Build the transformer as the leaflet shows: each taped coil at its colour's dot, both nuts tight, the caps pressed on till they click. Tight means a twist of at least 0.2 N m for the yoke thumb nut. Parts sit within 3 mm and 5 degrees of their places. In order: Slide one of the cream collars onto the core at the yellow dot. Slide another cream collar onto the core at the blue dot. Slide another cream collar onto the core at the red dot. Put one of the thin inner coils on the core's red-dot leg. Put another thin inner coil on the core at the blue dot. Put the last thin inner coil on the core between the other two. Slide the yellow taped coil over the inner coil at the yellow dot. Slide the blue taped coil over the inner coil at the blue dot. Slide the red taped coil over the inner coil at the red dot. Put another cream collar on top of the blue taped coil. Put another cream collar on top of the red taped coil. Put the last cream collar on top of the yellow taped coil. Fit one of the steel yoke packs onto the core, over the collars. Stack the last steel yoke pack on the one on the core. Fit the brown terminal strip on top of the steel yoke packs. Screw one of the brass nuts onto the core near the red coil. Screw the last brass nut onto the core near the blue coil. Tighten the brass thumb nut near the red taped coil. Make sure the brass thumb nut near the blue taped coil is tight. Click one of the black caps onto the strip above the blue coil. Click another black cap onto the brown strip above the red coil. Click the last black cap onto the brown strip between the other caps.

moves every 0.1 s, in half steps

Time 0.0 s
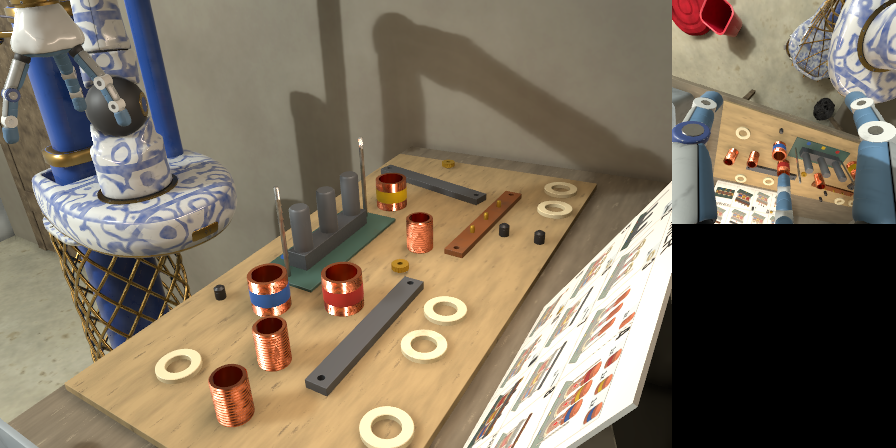C527 R400552443500600500570500571142t500418647i571541647m429541647e387483523

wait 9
R503500499
R521508497t500506500i495497500m505497500
R544516490t500512500i490494500m510494500
R569526485500502500500t500511500i490494500m510494500
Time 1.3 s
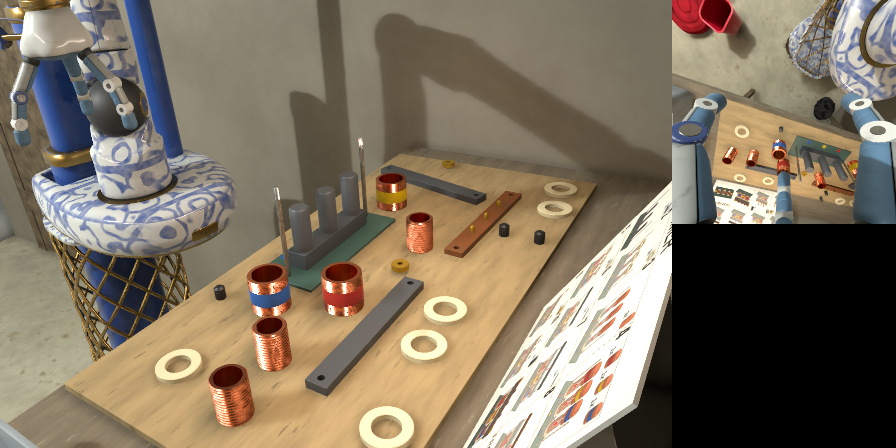C527 R404553442500600500570500571134t500425647i565538647m435538647e387483521

R587534482500504500500t500509499i491495499m509495499
R599540483500504500500t500506500i491495500m509495500
R600540481498504499500t500505500i490495500m510495500
R600540481499506497500t500506500i490494500m510494500
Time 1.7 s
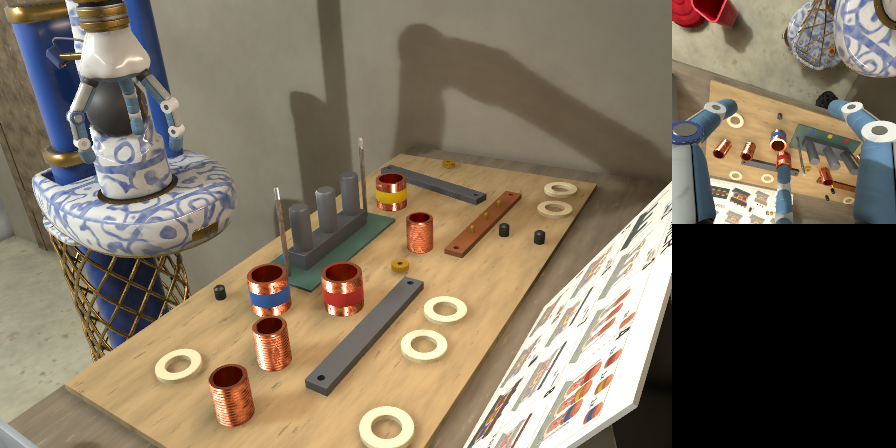C527 R421560439499600501572500569112t500434647i555532647m445532647e390483510

R600540481499506497500t500507500i490494500m510494500
R600542481499504497500t500508500i490494500m510494500
R600542481499504497500t500508500i490494498m510494498
R597542482498504499500t500508500i490494494m510494494
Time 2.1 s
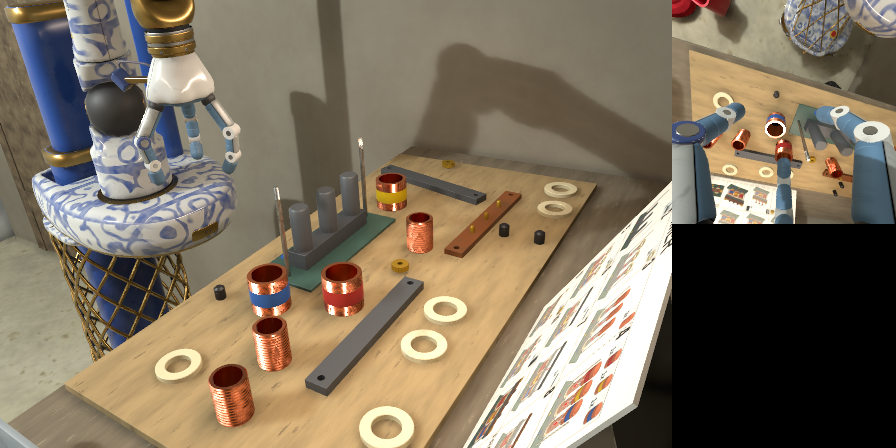C527 R444570434499600501575500566084t500444647i541524646m459524646e396486495

R600544481498506499500t500508500i494497497m506497497
R600546481t500508500i496498495m504498495
R600546481499504497500t500511495i498499497
R597546482499504497500t500506497i497498499m503498499
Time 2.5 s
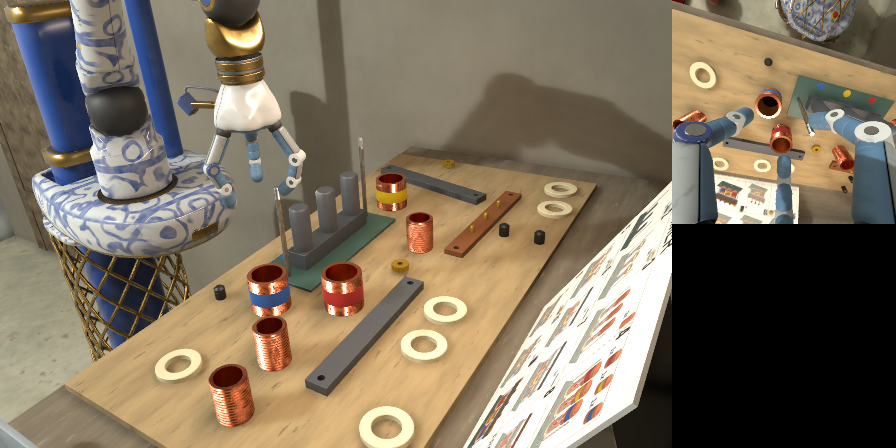C527 R466579430499600501577500564065t500456646i533519640m467519640e408494480

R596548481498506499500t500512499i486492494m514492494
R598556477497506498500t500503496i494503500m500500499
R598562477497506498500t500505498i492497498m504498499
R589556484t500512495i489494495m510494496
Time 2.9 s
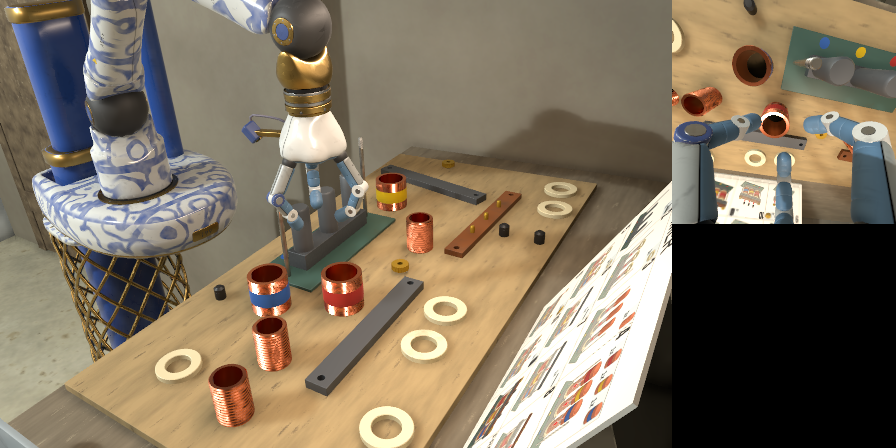C527 R486590426499600501580500561052t500464641i528516638m472516638e422506470

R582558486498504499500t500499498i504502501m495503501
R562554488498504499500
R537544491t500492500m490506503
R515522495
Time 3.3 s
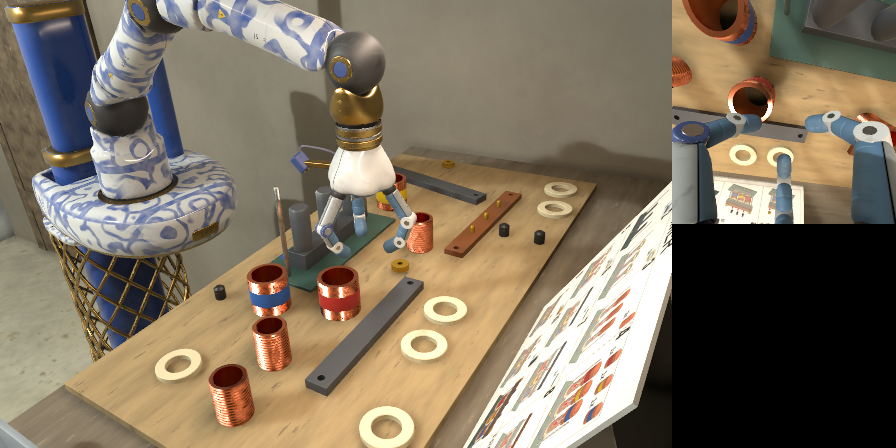C527 R499600423499600501581500559054t500464639i530517639m470518639e434519466

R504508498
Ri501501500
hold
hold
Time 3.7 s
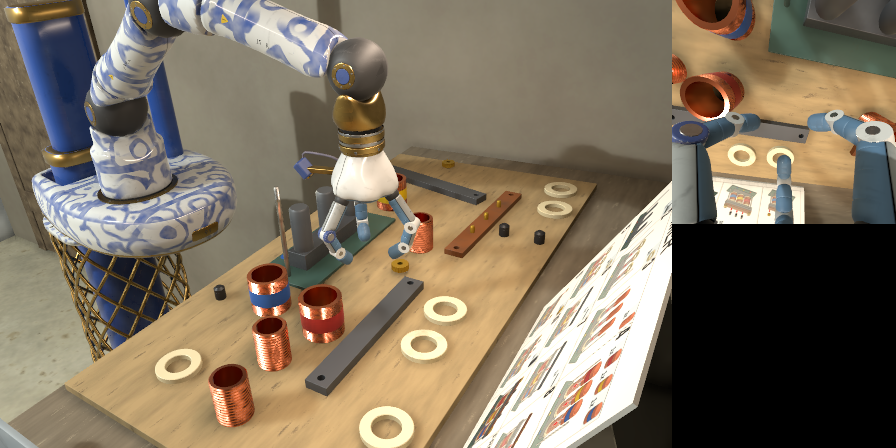C527 R500602423500600500581500559059t500462640i532519639m468519640e434519466

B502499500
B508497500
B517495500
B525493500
